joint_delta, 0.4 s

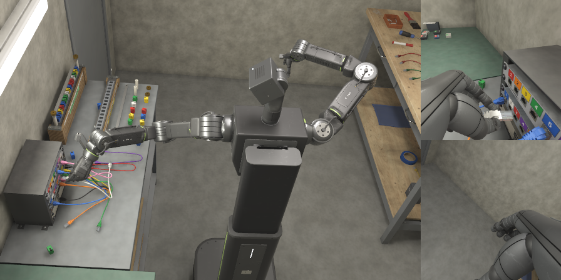R joints 127 44 -112 108 82 -69 65, 545 -159 354, 0 0 -100, 100 0 0, 81, tips 13 -10 103, 18 89 104, 3 90 105, -11 90 102, -24 88 86. L joints 42 34 101 95 -62 -58 68, -17 772 175, 1 65 -76, 100 -1 0, 1, tips 8 -30 104, 13 -50 105, 6 -38 52, -9 -35 47, -18 -36 43. Torso joints 812. Base. Camera -1159 343 1588, 70 -7 -71, -2 -100 8

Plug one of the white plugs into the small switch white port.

R499500499500499501500500 L410528614384527585551499t507479491i504520491m500500500r500500500l500500500 B500500500
